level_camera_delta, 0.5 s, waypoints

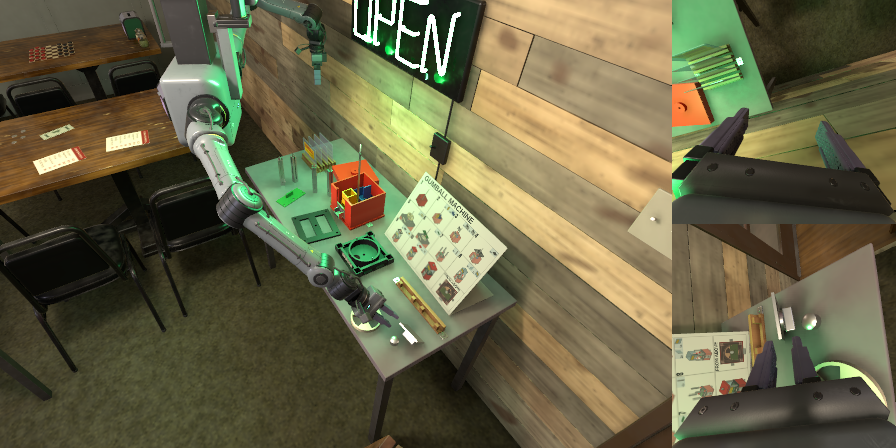R 167 1049 660, 73 68 -10, -65 63 -44, 24. L -90 802 1839, 0 100 0, -5 0 100, 94. Base. Camera 1854, 0 70 72, 100 0 0

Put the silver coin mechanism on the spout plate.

R539528498500500500500 L501499501500500500500 B500500500
